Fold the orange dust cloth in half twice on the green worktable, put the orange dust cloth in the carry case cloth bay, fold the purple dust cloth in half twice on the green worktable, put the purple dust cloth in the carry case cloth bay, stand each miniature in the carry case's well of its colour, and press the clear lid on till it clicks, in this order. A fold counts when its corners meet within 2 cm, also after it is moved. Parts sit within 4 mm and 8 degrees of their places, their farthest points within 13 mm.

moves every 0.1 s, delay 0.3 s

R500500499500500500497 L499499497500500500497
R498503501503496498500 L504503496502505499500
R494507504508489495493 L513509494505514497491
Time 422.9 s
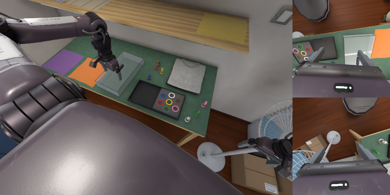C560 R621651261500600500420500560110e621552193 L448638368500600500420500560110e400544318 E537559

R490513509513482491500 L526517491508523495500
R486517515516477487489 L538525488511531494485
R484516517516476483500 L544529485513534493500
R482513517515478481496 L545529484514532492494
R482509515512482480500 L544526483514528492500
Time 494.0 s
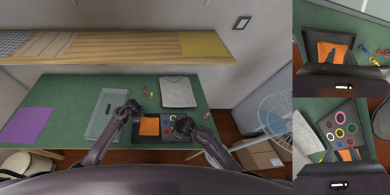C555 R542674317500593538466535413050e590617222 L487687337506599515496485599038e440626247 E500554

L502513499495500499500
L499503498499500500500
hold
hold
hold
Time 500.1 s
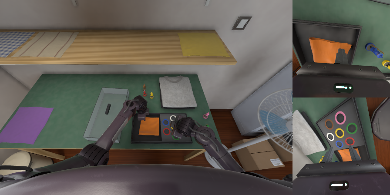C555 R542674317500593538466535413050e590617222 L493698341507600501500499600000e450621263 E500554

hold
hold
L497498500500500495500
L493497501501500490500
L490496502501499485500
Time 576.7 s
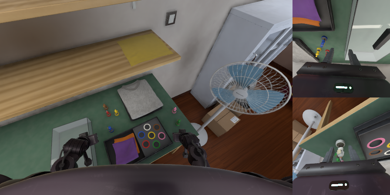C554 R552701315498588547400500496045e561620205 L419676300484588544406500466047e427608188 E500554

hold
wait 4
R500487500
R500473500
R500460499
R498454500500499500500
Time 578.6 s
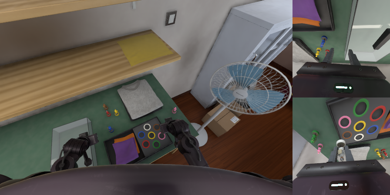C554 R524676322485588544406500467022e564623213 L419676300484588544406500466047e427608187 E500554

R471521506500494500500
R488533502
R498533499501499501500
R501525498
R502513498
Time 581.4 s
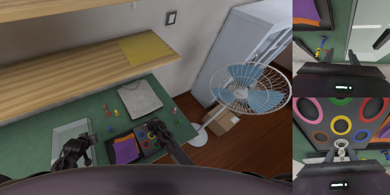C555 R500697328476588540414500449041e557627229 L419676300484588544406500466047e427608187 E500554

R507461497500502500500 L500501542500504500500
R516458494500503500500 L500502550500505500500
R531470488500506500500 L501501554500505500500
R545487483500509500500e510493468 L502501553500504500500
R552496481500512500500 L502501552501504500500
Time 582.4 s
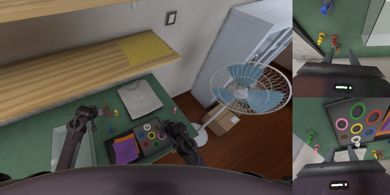C555 R527678318485588545405500468041e565622210 L419679344490588546402500479047e427625226 E500554

R553498480500519500500 L500507513
R553498479500520499500
R553497480500521499500
R551497482500521500500
R543499485500518500500
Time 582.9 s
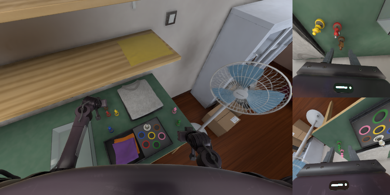C555 R559677306502588547400500505044e562613191 L419685361491588546402500481047e427624246 E500554

R532499489500514499500
R517499493500508499500
R505499497
hold
R500499499
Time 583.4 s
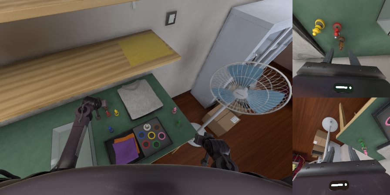C555 R579676300516588544406500534044e557610187 L419685361491588546402500481047e426624246 E500554

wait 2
L499510505
L499521511
L498527514
L497528514
L498524511
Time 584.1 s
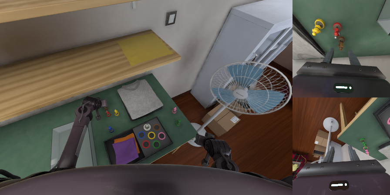C555 R579676299516588544406500534044e557610187 L419686362491588546402500481047e426624247 E500554

L499517508
L500509504
hold
hold
L500498499500500500460
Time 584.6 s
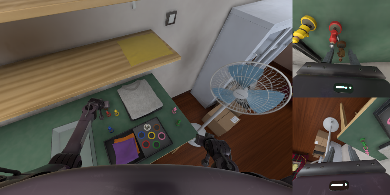C555 R579676299516588544406500534044e557610187 L418700369491588546402500481047e427622258 E500554

L500499499500500500460
L500499499500500500460
L500499499
hold
L500499499500500500466
hold
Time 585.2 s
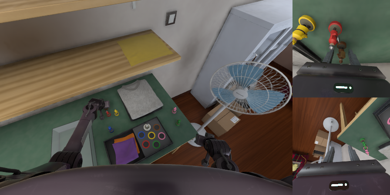C555 R579676299516588544406500534044e557610187 L418701369491588546402500481047e427621259 E500554

hold
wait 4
L500485499
L500470499
L501458498
L505452497
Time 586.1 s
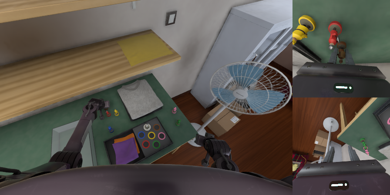C555 R579676299516588544406500534044e557610187 L418700369492588546402500481023e427622258 E500554

L518458492500501500500
L533469486499501500500
L544483482499502500500
L549495479499502500500
L550500478499502500500
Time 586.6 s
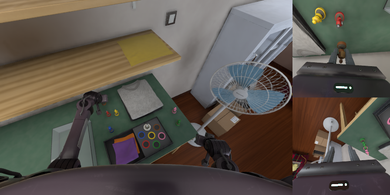C555 R579676299516588544406500534044e557610187 L421680368492588546402500482023e428623252 E500554

L549500478499503500500
L549500478500504500500
L549500478500504500500
L549500478499504500500
L550499479500504500500
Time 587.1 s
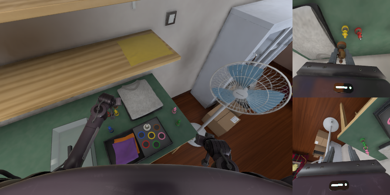C555 R579676299516588544406500534044e557610187 L447676357493589545401500486023e428625244 E500554

L550499479500504500500
L550499478500505499500
L549499478500505499500
L549500478501505500500
L550500478501505500500
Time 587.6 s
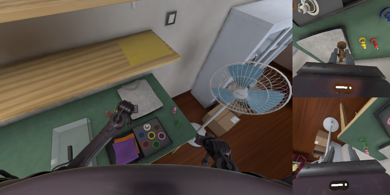C555 R579676299516588544406500534044e557610187 L474676345496589545400499493023e426625245 E500554

L550500478500505500500
L548502479500505500500
L545506480501504499500
L531520485501503499500e516500507
L516533491
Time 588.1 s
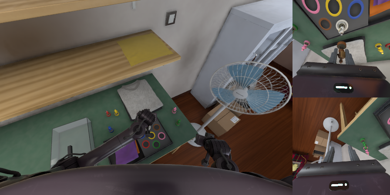C555 R579676299516588544406500534044e557610187 L502676333501589546400499502023e431624254 E500554

L505533496
L501526498
L499514499
hold
hold
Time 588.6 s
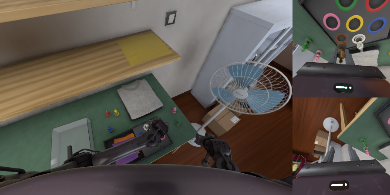C555 R579676299516588544406500534044e557610187 L517688327503588547400500507023e439624257 E500554

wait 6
L498499499
hold
hold
hold
L500504501
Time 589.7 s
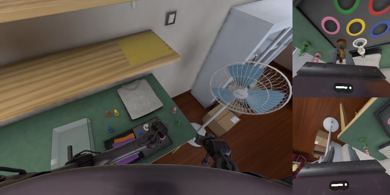C555 R579676299516588544406500534044e557610187 L516692327503588547400500507023e440624256 E500554

L500509503500500500518
L499511502
L499510500
L499506499
hold
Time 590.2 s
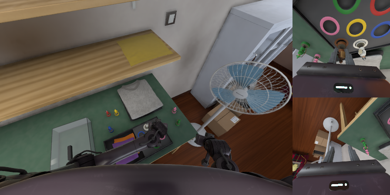C555 R579676299516588544406500534044e557610187 L517695328503588547400500507023e441624256 E500554

hold
hold
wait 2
L499487499
L499474499
L495462500500499500500
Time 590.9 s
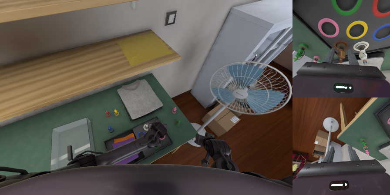C555 R579676299516588544406500534044e557610187 L517697328503588547400500507041e442624256 E500554

L488458502500497500500
L474470508500493500500
L459486513500488500500
L451496514500485500500
L450499514500484500503
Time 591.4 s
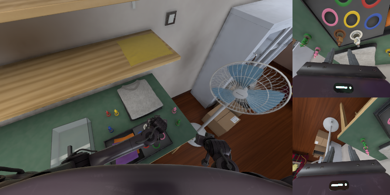C555 R579676299516588544406500534044e557610187 L513681329502588547400500504041e437623257 E500554

L450500514500484500500
L450499514501484501500
L450499514501484501500
L451500514500484500500
L451500514500484500500
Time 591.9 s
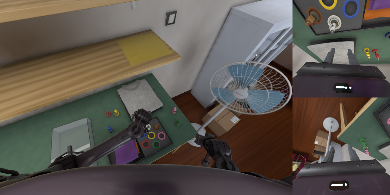C555 R579676299516588544406500534044e557610187 L484679338487588545404500472044e425623254 E500554

L451501514500484500500
L452506514500485500500
L456511513500486501500
L465511510500489501500
L474509507501492500500
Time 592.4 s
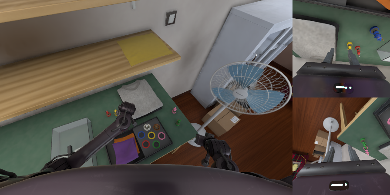C555 R579676299516588544406500534044e557610187 L457680346475589539417500445044e423623251 E500554

L486505503501496500500
hold
hold
hold
hold
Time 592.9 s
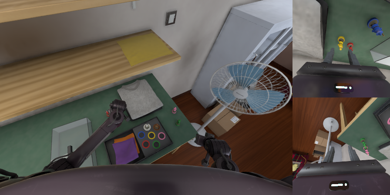C555 R579676299516588544406500534044e557610187 L445684350469588536424500435044e424623251 E500554

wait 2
L496510503
L493521508e509500505
L492527511e511500508
L491528512
L492525509
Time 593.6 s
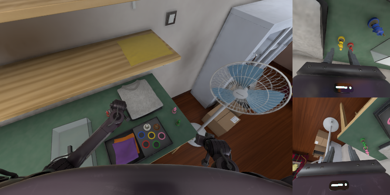C555 R579676299516588544406500534044e557610187 L444688351469588536424500435044e426623252 E500554

L494518506
L496508503
L499502500
hold
L500499499500500500460
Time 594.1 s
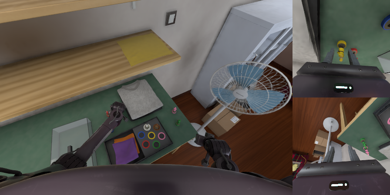C555 R579676299516588544406500534044e557610187 L440700356469588536424500435044e431623256 E500554

L500499499500500500460
L500499499500500500460
hold
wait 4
L500499499500500500470
hold
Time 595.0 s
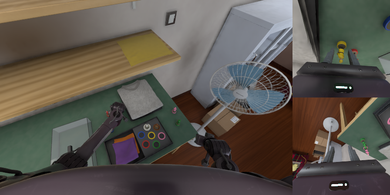C555 R579676299516588544406500534044e557610187 L440701356469588536424500435030e431623256 E500554

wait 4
L499485500
L499470500
L500457499
L503451496500501500500
L515456490499507500500
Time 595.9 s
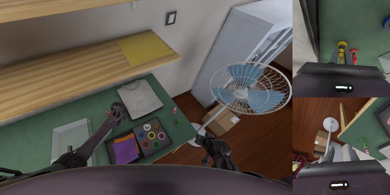C555 R579676299516588544406500534044e557610187 L440699356469588536424500435020e430623256 E500554

L527468482499515500500
L535483476499520500500
L539494473499522499500
L540499473499522499500
L540500474499523500500
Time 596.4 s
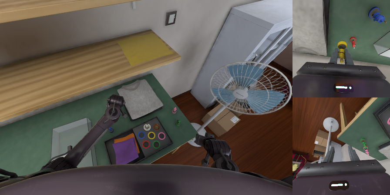C555 R579676299516588544406500534044e557610187 L447676352474589538417500444020e423623251 E500554

L539500475499523500500
L538500475500523499500
L538500474500523499500
L538499474500523500500
L537499475500523500500e500500492
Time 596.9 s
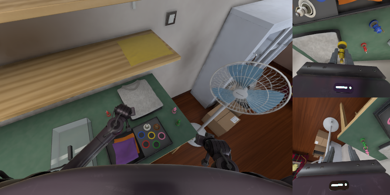C555 R579676299516588544406500534044e557610187 L468675338492590544401499484020e421624241 E500554

L536500476500523499500
L536500476501522499500
L536500476501522499500
L536502476501523499500
L534507477501522499500
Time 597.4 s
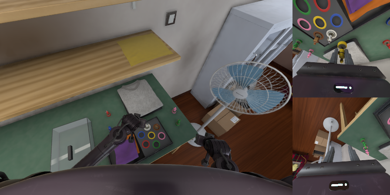C555 R579676300516588544406500534044e557610187 L489675325512590543404500528020e421624235 E500554

L524522483501515499500
L512535491501508499500
L504535496
L500527498500501500500
L499515499
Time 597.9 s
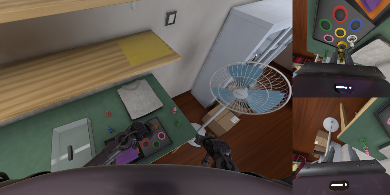C554 R579676300516588544406500534044e557610188 L507680314529588537422500562020e423625234 E500554

L499504499
hold
hold
hold
hold
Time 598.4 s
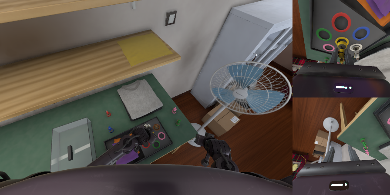C555 R579676299516588544406500534044e557610187 L508692312531588536424500565020e424625235 E500554

hold
L501504500
L503509501500500500522
L502511500
L501509500
L499506499
hold
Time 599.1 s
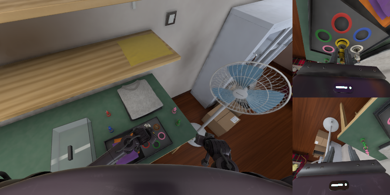C555 R579676300516588544406500534044e557610188 L509695313531588536424500565020e425625236 E500554

hold
hold
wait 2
L500485499
L499470499
L492460500500498500500
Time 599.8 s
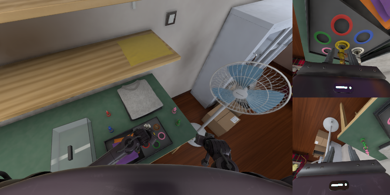C555 R579676300516588544406500534044e557610187 L509697313531588536424500565042e426625236 E500554

L483458500500496500500
L466472500500492500500
L450490501500488500500
L443498501500485500500
L443500501500484500503
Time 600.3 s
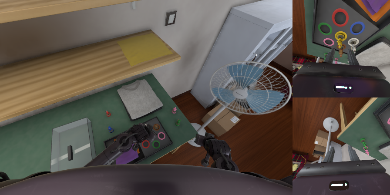C555 R579676300516588544406500534044e557610187 L505681313529588537422500562042e422624233 E500554

L443500501500483500500
L443500502500482500500
L444500502500482501500e485488482
L444501501500481501500
L444505501500480500500
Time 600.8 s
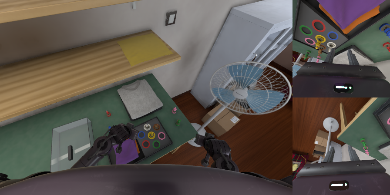C554 R579676300516588544406500534044e557610188 L476679314519588543408501539042e412619219 E500554

L446510501500481500500
L456512500501485501500
L469511500501489501500
L484506500500494500500
L495501499
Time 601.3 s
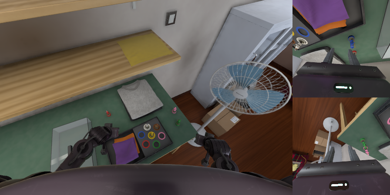C554 R579676300516588544406500534044e557610188 L445681315502589546400501503045e408613209 E500554

hold
hold
hold
hold
hold
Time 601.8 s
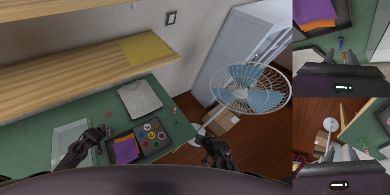C554 R579676300516588544406500534044e557610188 L436684315497588547400500493045e408613208 E500554

L502500500
hold
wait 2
L500510505
L501521511
L501527515
